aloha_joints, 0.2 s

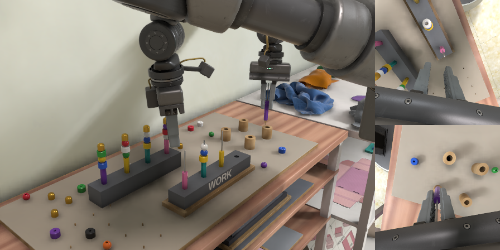R joints 110 12 -116 109 -56 15 -113, 460 -65 126, -7 12 -99, 87 50 0, 10. L joints 121 52 -122 118 -74 18 21, 443 353 172, -6 -7 -100, -75 66 0, 25. Torso joints 699. Base. Camera -70 906 521, 60 -70 -39, -76 -65 0
[2.114, 0.904, -2.122, 2.058, -1.287, 0.321, 0.375, 0.23, 1.921, 0.213, -2.017, 1.904, -0.985, 0.262, -1.975, 0.09, 0.699, 0.000, 0.000, 0.000]

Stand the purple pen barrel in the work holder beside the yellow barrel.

[2.141, 0.809, -2.166, 1.842, -1.304, 0.395, 0.078, 0.23, 1.927, 0.136, -1.978, 1.872, -0.995, 0.281, -1.915, 0.07, 0.700, 0.000, 0.000, 0.000]
